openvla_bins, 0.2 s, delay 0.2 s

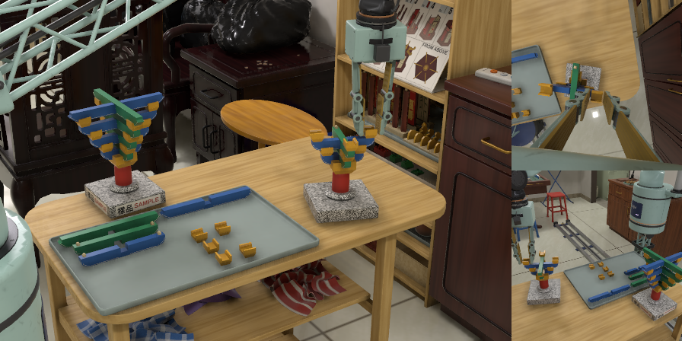R 267 -110 1878, 0 90 43, 99 -8 15, 36. Base. Camera 923, -1 -90 -43

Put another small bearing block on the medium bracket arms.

111 122 114 128 128 128 52 128 128 128
